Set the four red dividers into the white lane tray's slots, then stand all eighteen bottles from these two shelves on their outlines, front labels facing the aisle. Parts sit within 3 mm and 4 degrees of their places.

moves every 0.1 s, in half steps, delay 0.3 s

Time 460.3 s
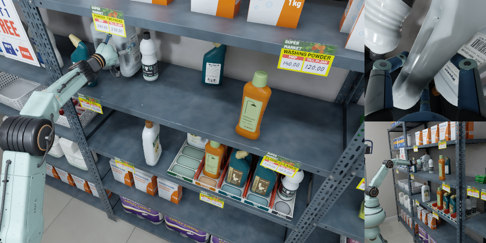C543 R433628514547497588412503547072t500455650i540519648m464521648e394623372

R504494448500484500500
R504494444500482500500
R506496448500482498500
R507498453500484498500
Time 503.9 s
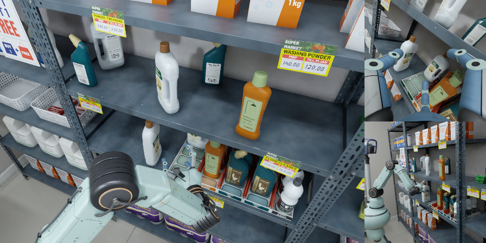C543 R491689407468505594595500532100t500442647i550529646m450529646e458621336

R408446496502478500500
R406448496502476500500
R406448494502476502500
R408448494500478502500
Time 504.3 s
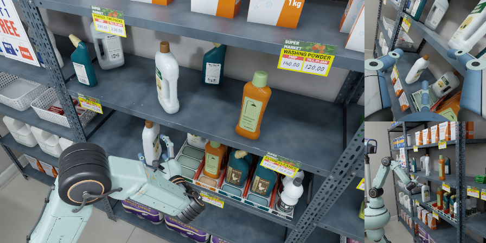C543 R470677406453504588588500547100t500442647i550529646m450529646e445612335

R408448494502478500500
R406448494502478500500
R410448494502478502500
R410448494502478502500
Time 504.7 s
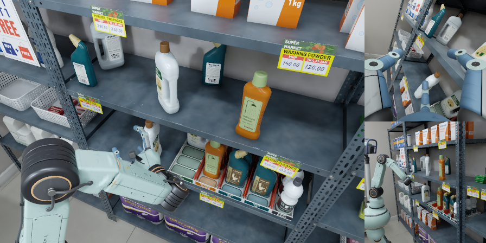C543 R449665405439504579579500561100t500442647i550529646m450529646e430606332

R412450494502480500500
R414452493502480500500
R428458492500484502500
R448470494500488502500
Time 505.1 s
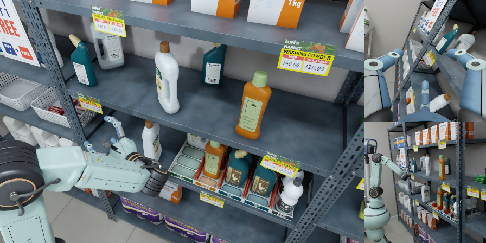C543 R430655403429502570570500571100t500442647i550529646m450529646e415602327

R470482497
hold
R498500502
hold
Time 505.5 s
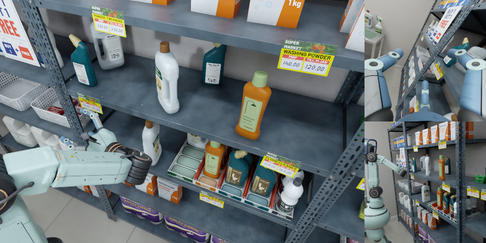C543 R413646402420502561561500580100t500442647i550529646m450529646e404600320

R500500500
B501502500
B506507500
B513514500
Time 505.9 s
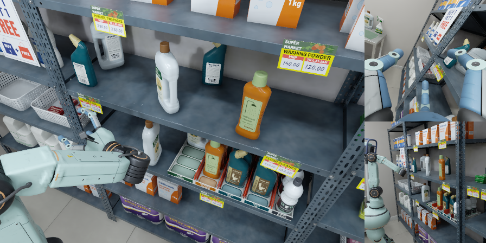C543 R413646402420502561561500580100t500442647i550529646m450529646e403600320

B519522501
B523527501
B526530501
B528532500
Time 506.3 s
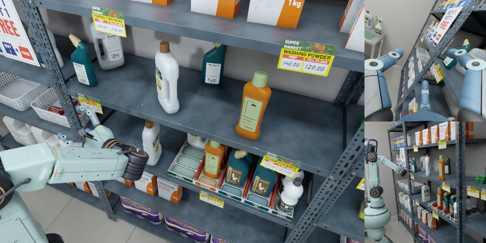C543 R411645406420501561561500580100t500442647i550529646m450529646e401600323

B527532500
B526529501
B522525501
B516519501
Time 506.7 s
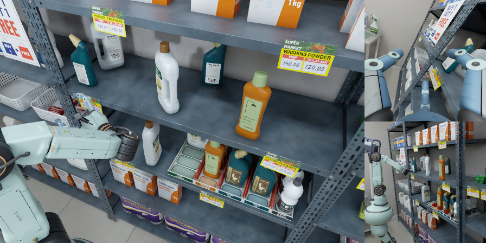C543 R404646421420502560560500580100t500442647i550529646m450529646e394600339

B510512500
hold
hold
hold
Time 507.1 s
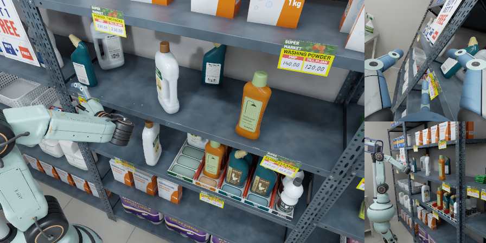C543 R396646436420502560560500580100t500442647i550529646m450529646e388600352

hold
hold
hold
hold
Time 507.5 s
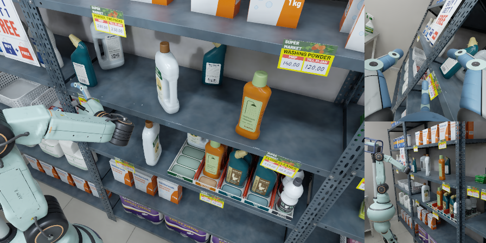C543 R397646435420501560560500580100t500442647i550529646m450529646e388600354

hold
R504500521
R509500545
R516500570
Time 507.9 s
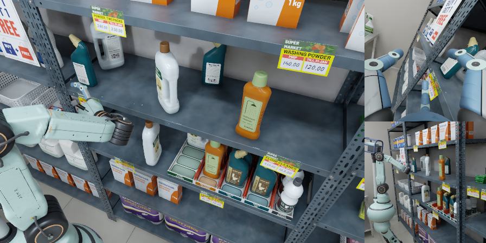C543 R397646436420502560560500580100t500442647i550529646m450529646e387600354

R521502587
R520500595
R517500598
R516500596
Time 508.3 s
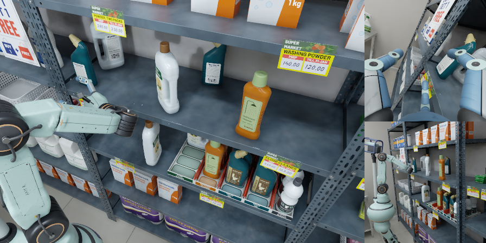C543 R399646447420502560560500580100t500442647i550529646m450529646e393601358

R515498586
R511498566
R507500545
R504500523
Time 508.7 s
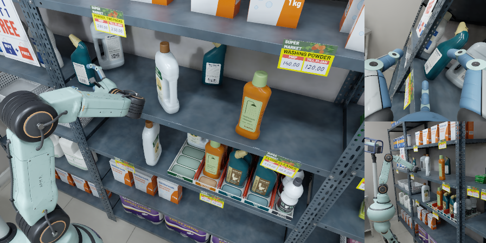C543 R403646466420502560560500580100t500442647i550529646m450529646e403604371

R499498506502500500500
hold
R500500500
hold
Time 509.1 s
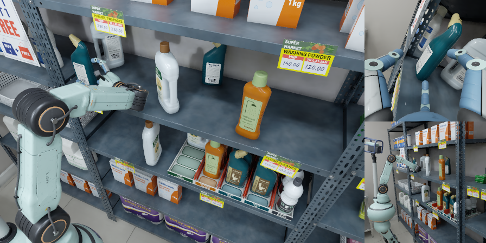C543 R404645477420501560560500580100t500442647i550529646m450529646e407607378

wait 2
R502500520
R501500542
R500502558498502500500
R493500562
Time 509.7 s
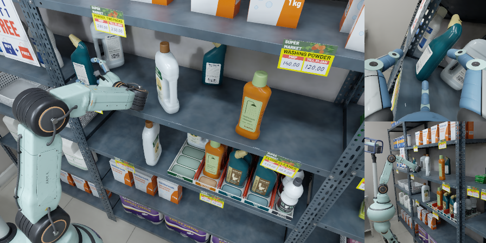C543 R404645477420501560560499580100t500442647i550529646m450529646e407607378

R482498552
R471500541
R464500534
R463500530
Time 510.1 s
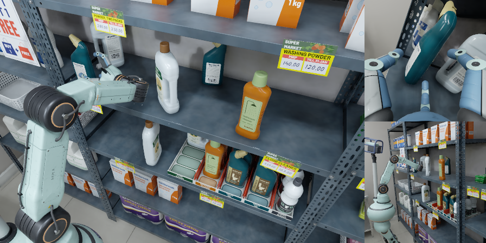C543 R403645490420502560560500580100t500442647i550529646m450529646e410610385

R467500525
R472500521
R485500512
R496500504
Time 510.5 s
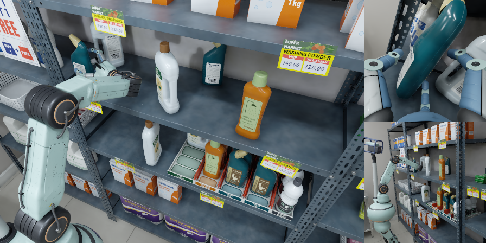C543 R396645497420502560560500580100t500442647i550529646m450529646e408612389

hold
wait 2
Rt500511500i491494500m510494500
Rt500525500i486491500m514492500
Rt500522501
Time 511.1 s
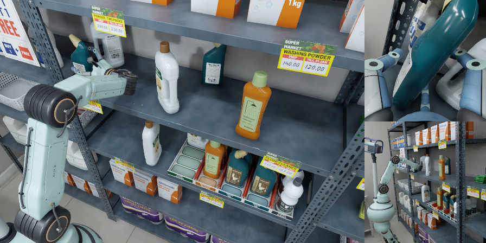C543 R393645500420502561561500580100t500442647i550529646m450529646e407612390

Rt500519501i492496500
Rt500518500i495497500m503498500
Rt500520498i493495500
Rt500523496i491490500m503497500
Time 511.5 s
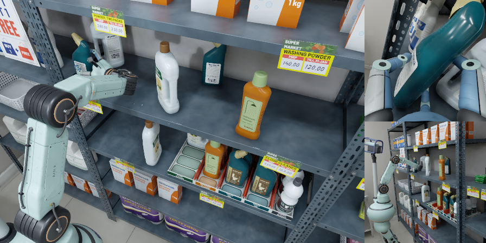C543 R393645500420502561561500580071t500460648i539523646m461523646e407612390

Ri489484499m504494500
Ri489479497m505490500
Ri488475495m506486499
Ri488475495m507483498
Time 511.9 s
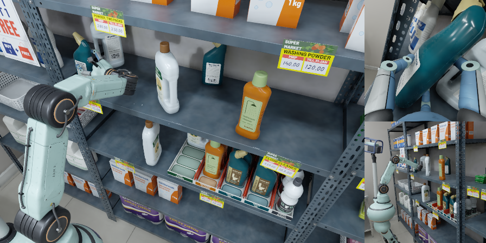C543 R393645499420501560560500580066t500468650i538527647m463525647e407612390

hold
hold
R498496500i496499499m499499499
R498492500502500498500i493499498m499498498
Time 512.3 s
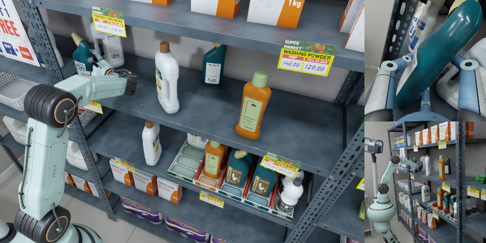C543 R393645500420502561561500580065t500465651i539522647m465522647e407612390

R498486498504500498500i491498497
R498482496506500499500i492489497m502492497
R497474492506500499500i493480497m506487497
R497472492506500497500i491477496m509483497
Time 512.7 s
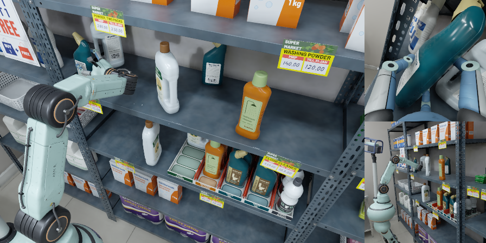C543 R393644500420502561561499580066t500469651i536529647m461525647e407612390

R498480496
R500492498502500500500
hold
R500498500
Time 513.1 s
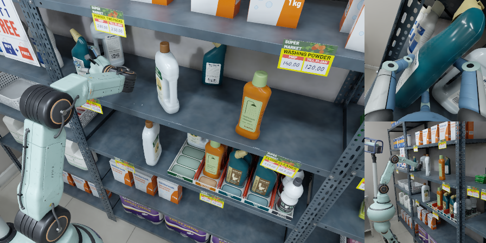C543 R392640498420501561560494579065t500467651i535527645m461522645e406610388

R500498498500502500500
R503498494500508500500
R507498491500516500500
R513498487500526500500
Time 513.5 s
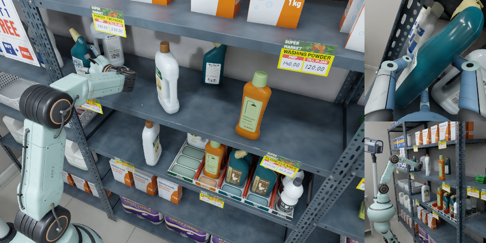C543 R393639498421500561561494579065t500466651i535525645m461520645e406610387

R518496484500534500500
R518496482500536500500
R518498482500536500500
R518500484500538500500
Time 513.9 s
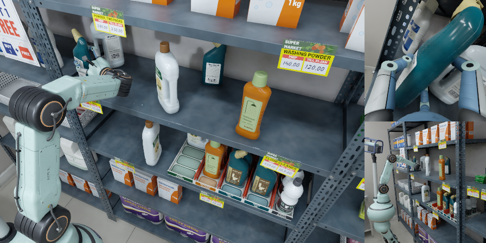C543 R395639497431500572572494569065t500465651i534525645m461520645e403607382

R518498484500538498500
R518498482500538498500
R518498482500538500500
R518498482500536500500
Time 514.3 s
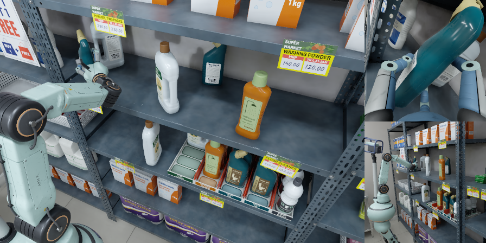C543 R400639494454499589588493546065t500465651i534525645m461520645e397603369

R518496484500536500500
R518496486500538500500
R518498486500538500500
R518498484500534500500
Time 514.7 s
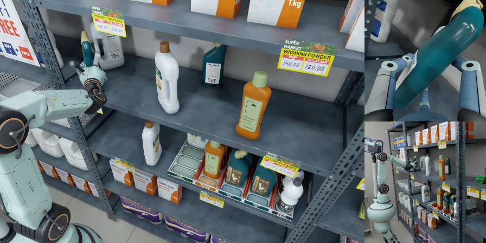C543 R405639490480499598598492520065t500465651i534525645m461520645e391600357

R516496486500532500500
R515496488500530500500
R515498490500530500500
R515498488500532500500
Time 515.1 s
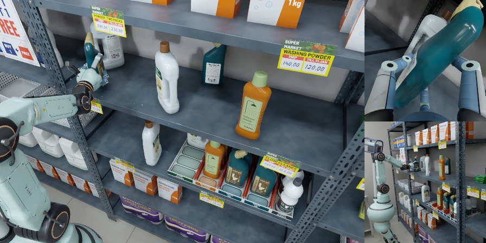C543 R409639487507499600599492493065t500465651i534525645m461520645e389600350

R515498488500532500500
R518496486500534500500
R520498486500538500500
R520498486500540500500
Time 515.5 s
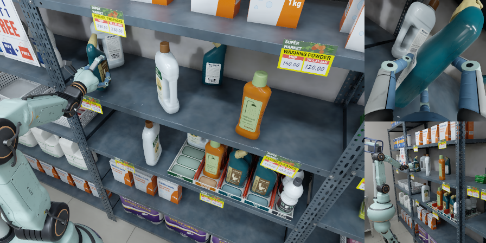C543 R413639485527499596596492473065t500465651i534525645m461519645e390600348

R521498488500538500500
R522498486500538498500
R520498486500538498500
R517498488500538500500
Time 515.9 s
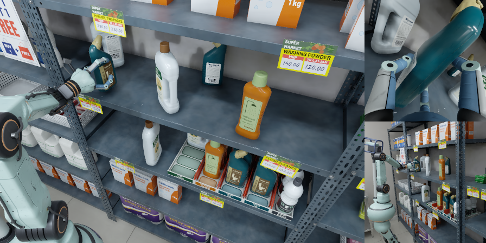C543 R418638481555499584583492445064t500465651i534525645m461519645e391600351

R517498488500536500500
R515502490500528500500
R511504493500520498500
R504512496502512498500
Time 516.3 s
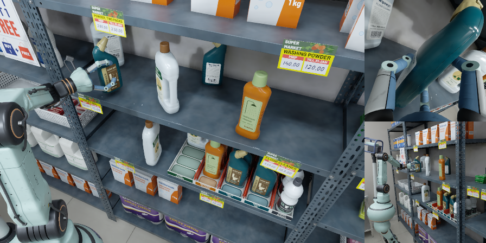C543 R423638478576499565564491424064t500465651i534525645m461519645e390601360

R502520498
R500522500
R500520500
R500512500
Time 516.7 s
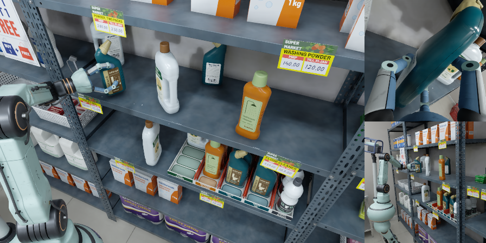C543 R425641476584498554554492416064t500465651i534525645m461519645e388602367

hold
hold
hold
hold
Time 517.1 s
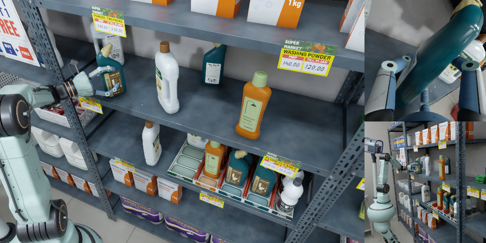C543 R425644476584498554554492416064t500465652i535524645m462520645e388602369

R498504500
hold
hold
Rt500483498i518510500m482510500
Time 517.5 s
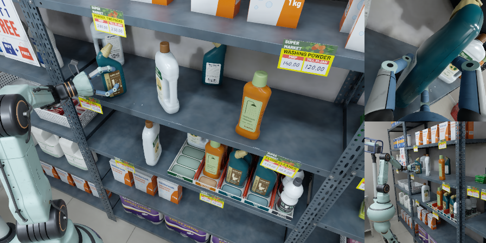C543 R426644476584498554554492416064t500465651i536524645m462520645e388602369

Rt500481498i520511500m480511500
Rt500482497i520512499m480511499
R498502500t500483497i518511497m484510498
R500502500t500499498i510505500m492506500
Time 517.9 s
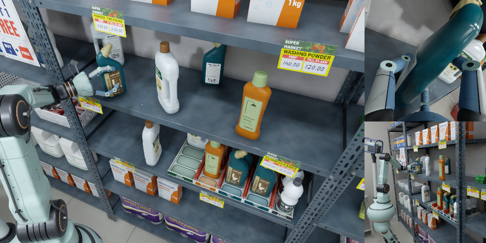C543 R425644476584498554554492416076t500460651i541526646m457522646e388602369

Rt500506498i505501501m497504501
Rt500511499i503499502m498503502
Rt500508499i504500501m498502501
Rm496503501
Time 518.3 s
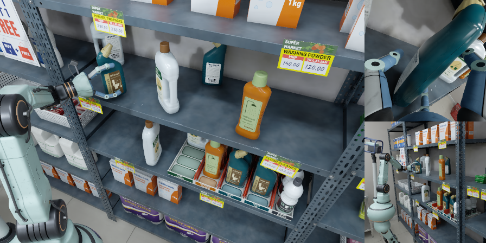C543 R425644476584498554554492416118t500444648i562539645m438534645e388602369

Rt500502500
Rt500502500
hold
R496500498
R479500486
R461500474
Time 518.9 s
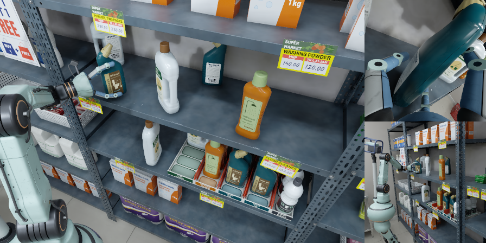C543 R425644476584498554554492416117t500455647i567539646m433538647e388602369

R445500466
R444498464500500502500
R457498469497494508500
R476496479494488513500
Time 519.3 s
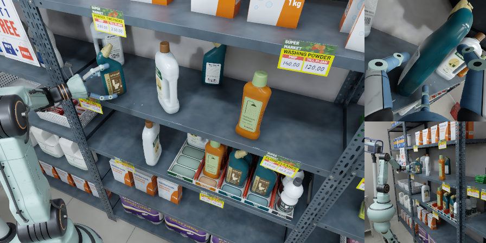C543 R419645472584498554554492416116t500455647i567539646m433538647e388602368

R494494485494480513500
R503492488497470512500
R513492491497466508500
R521492496498464504500
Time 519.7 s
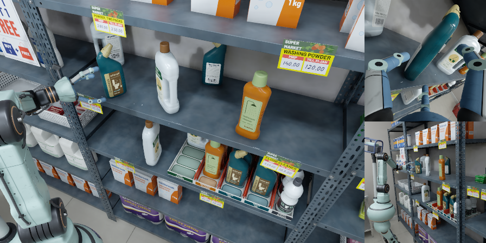C543 R411644467580505560560494420116t500455647i567539646m433538647e389601360

R522492498498462504500
R522492498498464504500
R522492500500464502500
R520494500500464502500
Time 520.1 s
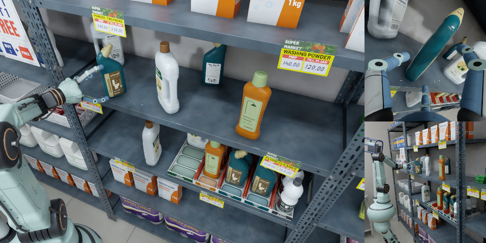C543 R413643466564509576577495436116t500455647i567539646m434538647e394600343

R516498500498472502500
R512498499496478502500
R508498501498482502500
R508500499498486502500
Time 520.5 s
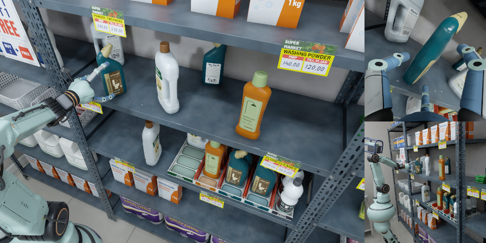C543 R418641466539511591592496461116t500455647i567539646m434538647e390602329

R506500499500488500500
R506500499500488500500
R506500501500488500500
R506500501498488500500
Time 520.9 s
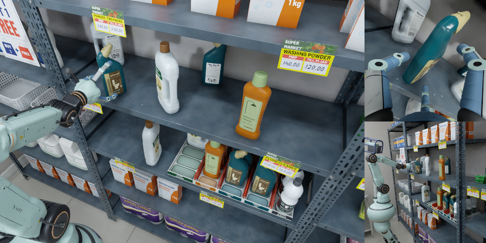C543 R419642466528514595596496473116t500455647i567539646m434538647e384603327

R506500499498486500500
R506502497498484502500
R508504497498482502500
R512504497498476502500
